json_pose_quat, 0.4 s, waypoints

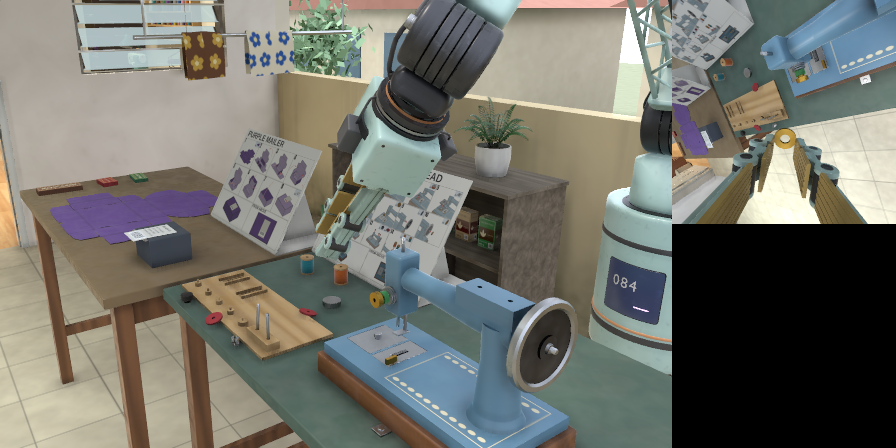R 871 -65 306, 4 -61 -79, 48 71 -52, 31. Base. Camera 1348 634 610, -54 -78 -32, -82 57 -1
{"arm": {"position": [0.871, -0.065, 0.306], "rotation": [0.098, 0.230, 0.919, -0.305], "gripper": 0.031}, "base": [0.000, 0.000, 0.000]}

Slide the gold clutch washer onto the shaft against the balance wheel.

{"arm": {"position": [0.869, 0.076, 0.324], "rotation": [0.034, 0.020, 0.915, -0.402], "gripper": 0.026}}
